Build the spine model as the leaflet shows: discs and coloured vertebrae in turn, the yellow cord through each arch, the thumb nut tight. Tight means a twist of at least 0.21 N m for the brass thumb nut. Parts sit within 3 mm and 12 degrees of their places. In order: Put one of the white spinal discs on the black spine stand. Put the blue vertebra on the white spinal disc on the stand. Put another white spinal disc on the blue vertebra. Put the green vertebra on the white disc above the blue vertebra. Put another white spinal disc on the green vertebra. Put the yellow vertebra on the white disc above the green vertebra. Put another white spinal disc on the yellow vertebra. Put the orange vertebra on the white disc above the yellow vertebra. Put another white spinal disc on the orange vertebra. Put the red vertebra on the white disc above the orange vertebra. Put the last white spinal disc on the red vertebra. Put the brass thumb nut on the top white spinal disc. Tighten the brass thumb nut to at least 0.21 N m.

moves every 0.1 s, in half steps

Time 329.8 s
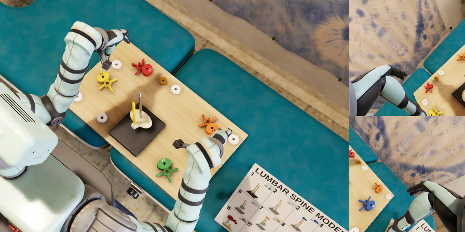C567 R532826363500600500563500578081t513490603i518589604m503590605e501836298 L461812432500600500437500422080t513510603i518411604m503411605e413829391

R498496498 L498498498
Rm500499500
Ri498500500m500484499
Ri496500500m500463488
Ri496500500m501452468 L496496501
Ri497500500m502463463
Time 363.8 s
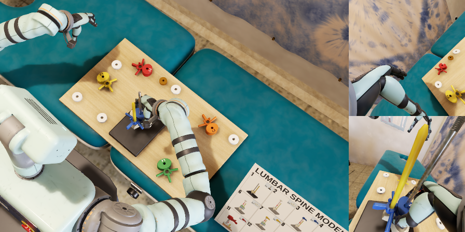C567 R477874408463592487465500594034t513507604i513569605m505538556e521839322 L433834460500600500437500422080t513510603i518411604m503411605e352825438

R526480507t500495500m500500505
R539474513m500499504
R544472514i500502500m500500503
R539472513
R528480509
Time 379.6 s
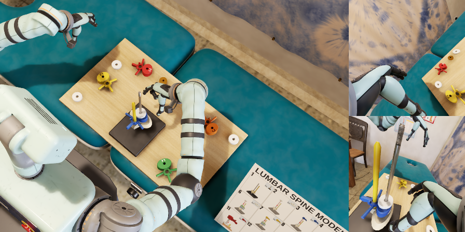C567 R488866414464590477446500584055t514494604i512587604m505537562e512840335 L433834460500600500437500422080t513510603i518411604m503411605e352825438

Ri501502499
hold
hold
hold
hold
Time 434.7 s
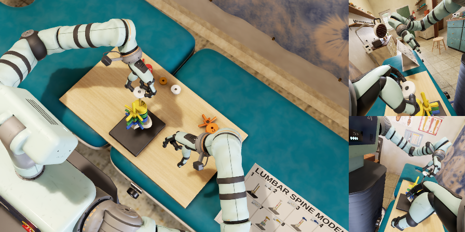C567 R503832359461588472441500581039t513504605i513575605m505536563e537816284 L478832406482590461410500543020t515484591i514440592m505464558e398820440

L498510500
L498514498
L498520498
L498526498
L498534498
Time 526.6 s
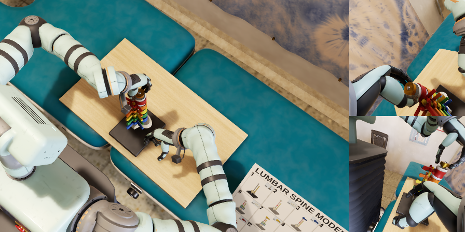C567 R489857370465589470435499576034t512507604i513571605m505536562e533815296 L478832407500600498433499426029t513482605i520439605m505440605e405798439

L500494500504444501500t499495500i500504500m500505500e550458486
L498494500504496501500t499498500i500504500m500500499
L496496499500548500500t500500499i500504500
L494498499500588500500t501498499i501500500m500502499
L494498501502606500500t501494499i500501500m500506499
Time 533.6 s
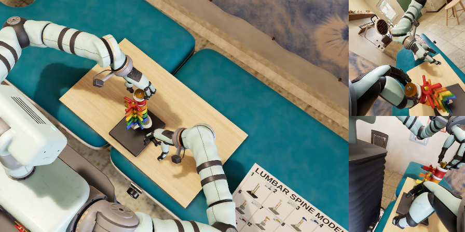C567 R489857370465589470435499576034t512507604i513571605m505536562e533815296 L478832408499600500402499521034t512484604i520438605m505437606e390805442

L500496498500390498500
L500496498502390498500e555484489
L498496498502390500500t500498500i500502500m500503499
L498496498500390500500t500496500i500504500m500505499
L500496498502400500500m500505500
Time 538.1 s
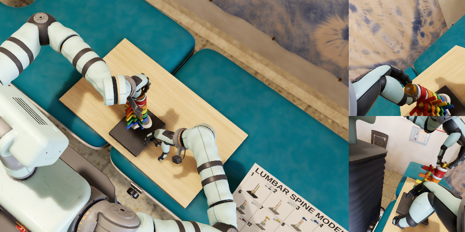C567 R489857370464589470435499576034t512507604i513571605m505536562e533814296 L478832407500600499439499420025t513479605i520442606m505440606e408795438

L494498501502606500500
L496498501502608498500i499505499m500505499
L498498500500608498500t499491498m500506499
L498496500500610498500i500506499e460516504
L498496502500608498500
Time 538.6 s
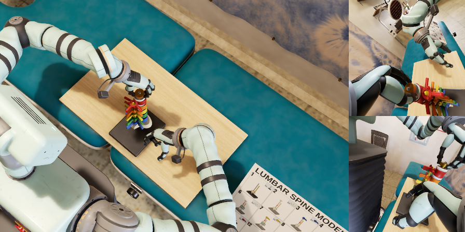C567 R489857370465589470435499576034t512507604i513571605m505536562e533814296 L478832407499600500401499510023t514478604i520442605m505441605e391805442

L498498502500608498500t499490497i500505499m500505498
L500498500500608500500e533500491
L500496500498608500500
L500496500498608500500
L500496498500608500500
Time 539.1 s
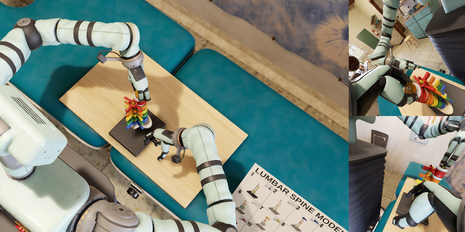C567 R489857370465589470435499576034t512507604i513571605m505536562e533814296 L478832408500600500457500590023t514478604i520443605m505442605e400803439

L500496498500610500500
L500496498500602500500
L499496496500564500500
L499494496
Lt497489498i499504499
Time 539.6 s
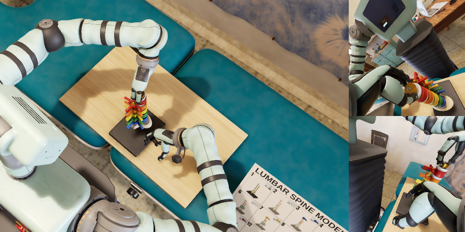C567 R489857370465589470435499576034t512507604i513571605m505536562e533814296 L478832408500600499524501597023t515478604i520443605m505442605e415796434

hold
Lt498492498i499503499m500503499
L499496496500498500500t500497499i500501500m500501500
L499496496500488500500t501500500i500499500m500499500
L498498498500450500500t501501500i500498500e466526513
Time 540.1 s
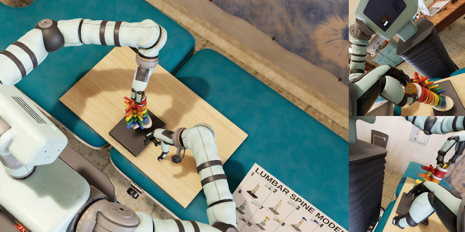C567 R489857370465589470435499576034t512507604i513571605m505536562e533814296 L478832407500600500520500598025t515480605i520443605m505442605e414796434

L498498498500412500500t500501500i500498500m500498500
L496498499500396500500t500502500i500497500m500497500
L494498499500392500500t500502499i500497500
L496496499500390498500e430522518
L498496500500390498500
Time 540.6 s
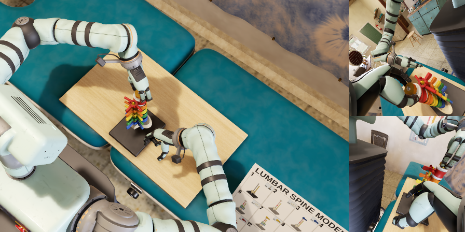C567 R489857370465589470435499576034t512507604i513571605m505536562e533815296 L478832407499600501432499574031t515483604i520439605m505439605e395804441

L498498498498392498500t499501500i500499500m500499500e459502510
L497498496498392498500
L498496498500392498500
L500496498500392500500t499500500e534490495
L500498498500390500500
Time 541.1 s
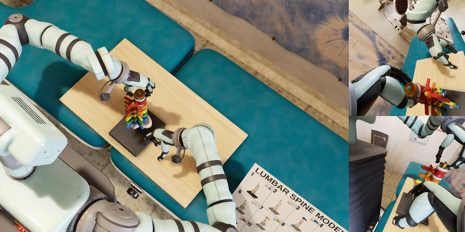C567 R489857370465589470435499576034t512507604i513571605m505536562e533815296 L478832407499600499402499479033t514484604i520438605m505438605e393802442

L500498498502390500500t499498500i500503500m500503500
L500496498502390502500t499496500i500505500m500505500
L500494500502400502500i500505500
L498494500504444501500t500496500i500505500m500505500
L496496501504496501500t500497500i500505500m500499500
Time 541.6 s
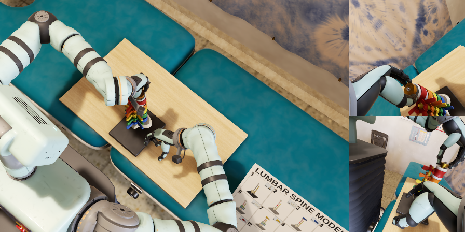C567 R489857370464589470435499576034t512507604i513571605m505536562e533814296 L478832407500600499453499412026t512480604i520442605m506441605e411790438

L496496499502548500500t500501500i500501500m500501500
L494498499500588500500t501496499i499502499m500503499
L494498501500606500500t501492498i499504498m500506498
L496498499502610500500t501490498i499506498m500506498
L498498498502610498500t500491498e438528508
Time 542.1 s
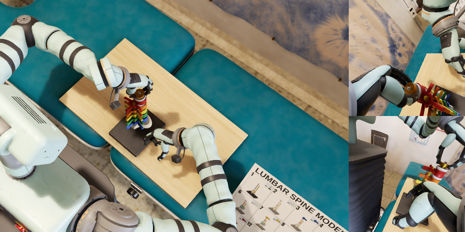C567 R489857370465589470435499576034t512507604i513571605m505536562e533815296 L478832407499600500405499469024t514479604i520442605m506442605e395802441

L498496498500608498500i499507498
L498496500498608498500i499507499
L498498500498608498500t499491498e509506496
L498496500500608498500
L498496500500608500500
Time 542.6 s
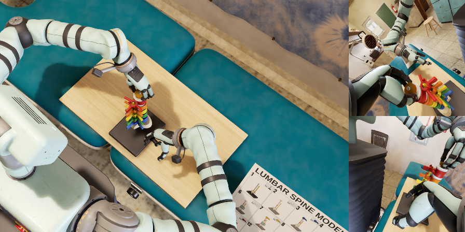C567 R489857370465589470435499576034t512507604i513571605m505536562e533815296 L478832408500600500424500565024t513479604i520442606m506442605e393804441

L500496498500608500500e569488480
L498496498500610500500
L498496498500610500500
L500496498500600502500
L498496498500562502500
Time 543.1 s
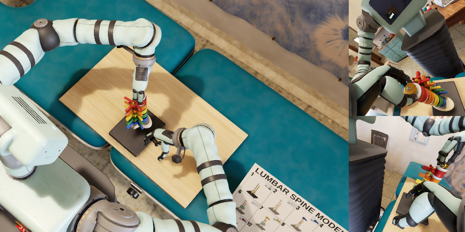C567 R489857370465589470435499576034t512507604i513571605m505536562e533814296 L478832408500600499515501599023t513479604i520443606m506443605e413797435

hold
L498496498502504500500
hold
Lt499493499i499504499m500503499
L498496498t500498500i500501500m500501500
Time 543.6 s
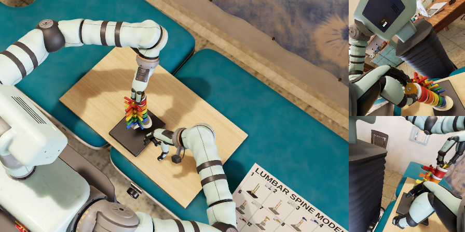C567 R489857370465589470435499576034t512507604i513571605m505536562e533814296 L478832408500600500525500597024t513479604i520443606m506443605e415796434

Lt500501500i500499500m500499500
Lt500501500i500499500
Lt500502500i500498500m500498500
Lt500502500i500498500m500497500
Lt500503500i500497500m500497500
Lt500502500i500496500m500497500
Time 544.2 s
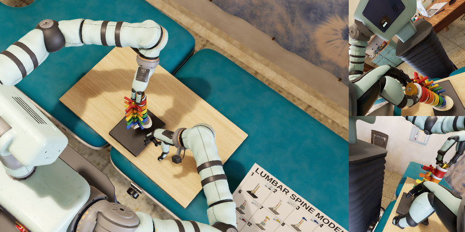C567 R489857370465589470435499576034t512507604i513571605m505536562e533814296 L478832407500600500525500597031t513483604i520439606m506439605e415796434

Lt500501500i500497500
Li500499500
L496498499500494500500
L496498499500460500500
L496498501500422500500
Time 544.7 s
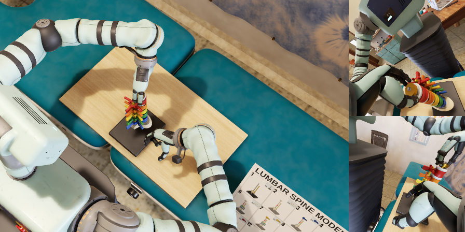C567 R489857370464589470435499576034t512507604i513571605m505536562e533814296 L478832407500600500504500600033t513484604i520437606m506438605e412797435

L496498501500406500500
L496498501500404498500e431532520
L496496501500404498500
L498496498498404498500
L498498498498404498500e451508512
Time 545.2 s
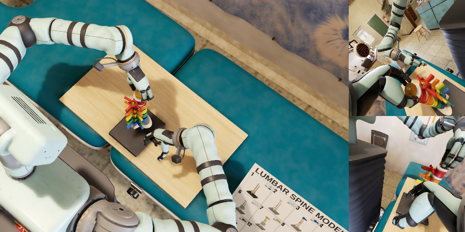C567 R489857370465589470435499576034t512507604i513571605m505536562e533814296 L478832407499600500423499564033t513484604i520437606m506438605e394803441

L498498498500404498500
L498496498500404498500e485496505
L498496498500404498500
L498498498500404500500
L500496498500404500500
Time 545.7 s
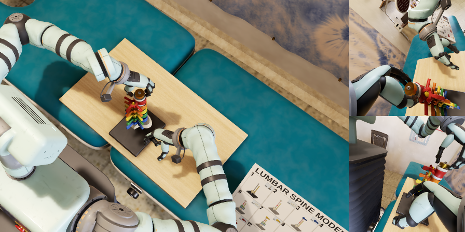C567 R489857370465589470435499576034t512507604i513571605m505536562e533815296 L478833408499600499403499477033t513484604i520437606m506438605e392801443

L500496498500404500500e558484486
L500498498502404500500
L498498498502404502500
L498496498502412502500
L498494498502446502500
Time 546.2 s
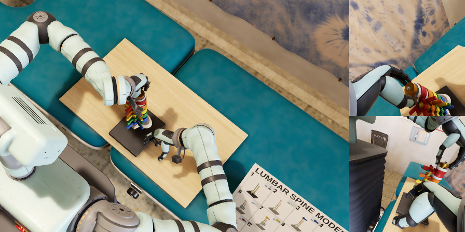C567 R489857370465589470435499576034t512507604i513571605m505536562e533814296 L478832407501600499452500412033t513484604i520437606m506438605e410792438

L498494500502480502500
hold
Lt500497500i500505500m500503500
L496498499t500495500i500507500m500505500
Lm500505500
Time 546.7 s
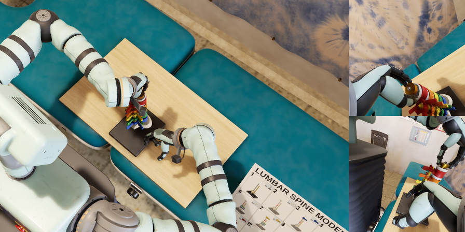C567 R489857370465589470435499576034t512507604i513571605m505536562e533814296 L478832408500600500456500410027t513481604i520442606m506441605e413788437

Lt499496500i500507500m500505500
Lt499501500i500502499m500503500
Lt500495499i499505499m500503499
Lt501489497i499507498m500505498
Lt502484496i498509498m499506497
L497498496500508500500
L497498496498542500500t501485496i498510497m500507497
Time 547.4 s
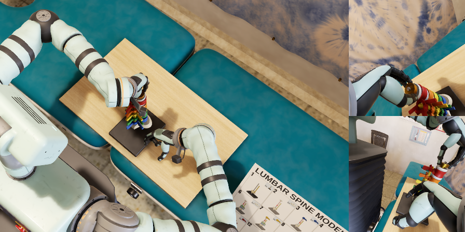C567 R489857370465589470435499576034t512507604i513571605m505536562e533814296 L478832407500600500454500411022t513479604i520444606m505443605e412789437

L496498499498576500500m500507498
L496498499500592498500
L496498499502598498500
L496498499502598498500
L498498498500596498500
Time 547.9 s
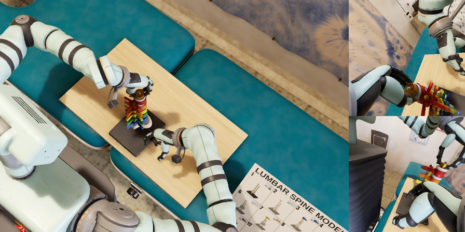C567 R489857370465589470435499576034t512507604i513571605m505536562e533814296 L478832407499600500403499474022t512478604i520444606m505443605e394802441

L498498498500596498500
L496496501500596498500e484508501
L498496500498596500500
L498498500500596500500e525504493
L498498498500596498500
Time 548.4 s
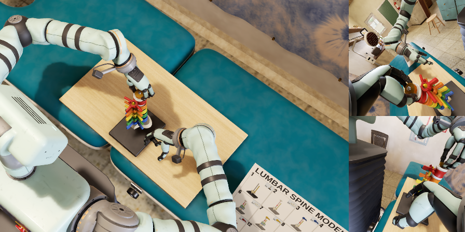C567 R489857370465589470435499576034t512507604i513571605m505536562e533814296 L478832407500600500421500561022t513479604i520444606m505443605e392804442

L498496498500596500500
L498496498500596500500
L498496498500596500500
L498496498500596500500
L498496498502590500500t501489497i499507498m500505498
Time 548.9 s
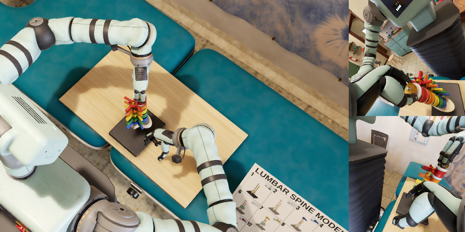C567 R489857370465589470435499576034t512507604i513571605m505536562e533814296 L478832407500600499500501600022t514479604i520444606m505444605e409798437

L496496499502554500500t500496499i500503499m500502499
L496496499502518500500t499500500i500499500m500499500
Lt498501500i500499500m500498500
Lt498501500i500498500m500497500
Lt498502500i500497500m500497500
